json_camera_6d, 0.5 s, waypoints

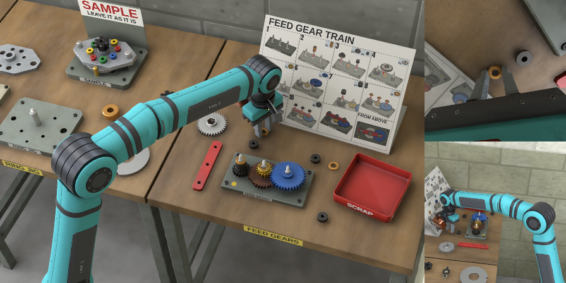R 147 -34 2032, 8 64 77, -78 51 -35, 27. Camera 1565, -8 -64 -77
{"arm": {"position": [0.147, -0.034, 2.032], "rotation": [0.615, 0.574, -0.541, -0.785, 0.513, -0.349], "gripper": 0.027}}

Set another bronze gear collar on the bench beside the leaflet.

{"arm": {"position": [0.148, -0.032, 2.034], "rotation": [0.632, 0.562, -0.534, -0.770, 0.528, -0.358], "gripper": 0.020}}
